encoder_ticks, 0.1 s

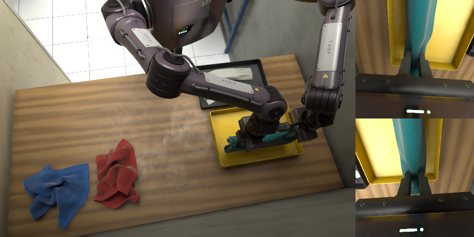R joints 110 -2 -118 68 -71 29 85, 546 18 145, 0 0 -100, 96 -27 0, 14. L joints 115 22 -131 74 -66 30 35, 595 197 145, 0 0 -100, -96 26 0, 14. Torso joints 703. Base. Camera 626 -318 1012, -28 17 -94, 43 90 3
3299,2031,704,2826,1245,2376,3018,14,3356,2296,556,2888,1301,2392,2446,14,703,0,0,2048

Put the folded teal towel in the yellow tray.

3273,2022,694,2809,1262,2361,3021,10,3310,2304,587,2865,1289,2354,2424,10,704,0,0,2048
